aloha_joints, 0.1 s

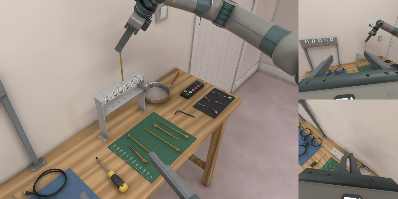R joints 83 73 -59 104 -109 90 -138, 644 -541 396, 52 -14 -84, -26 -97 0, 11. L joints 41 21 -7 126 -107 73 1, 605 70 465, 48 -87 -12, -86 -49 11, 128. Torso joints 766. Camera 563 326 872, -3 -76 -65, -100 4 -1
[0.708, 0.373, -0.121, 2.208, -1.873, 1.277, 0.016, 1.00, 1.447, 1.266, -1.034, 1.822, -1.909, 1.566, -2.408, 0.08, 0.766]

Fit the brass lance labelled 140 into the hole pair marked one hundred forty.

[0.708, 0.373, -0.121, 2.208, -1.873, 1.277, 0.016, 1.00, 1.420, 1.278, -1.040, 1.835, -1.918, 1.538, -2.398, 0.00, 0.766]
